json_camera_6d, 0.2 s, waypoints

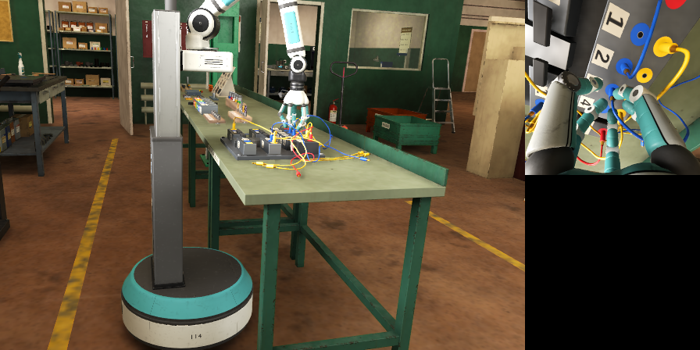R 136 -210 1889, -4 96 27, 96 11 -25, 41, tips 0 -37 146, 15 -5 147, 15 20 147, -14 20 147, -15 -5 147. Base. Camera 1259, 4 -96 -26
{"arm": {"position": [0.136, -0.210, 1.889], "rotation": [0.273, -0.244, 0.930, 0.961, 0.112, -0.253], "gripper": 0.041, "thumb": [0.000, -0.037, 0.146], "index": [0.015, -0.005, 0.147], "middle": [0.015, 0.020, 0.147], "ring": [-0.014, 0.020, 0.147], "little": [-0.015, -0.005, 0.147]}, "base": [0.000, 0.000, 0.000]}

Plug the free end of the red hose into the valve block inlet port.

{"arm": {"position": [0.137, -0.246, 1.873], "rotation": [0.256, -0.246, 0.935, 0.966, 0.108, -0.236], "gripper": 0.042, "thumb": [0.000, -0.038, 0.146], "index": [0.015, -0.005, 0.147], "middle": [0.015, 0.021, 0.148], "ring": [-0.014, 0.020, 0.147], "little": [-0.015, -0.005, 0.147]}, "base": [0.000, 0.000, 0.000]}
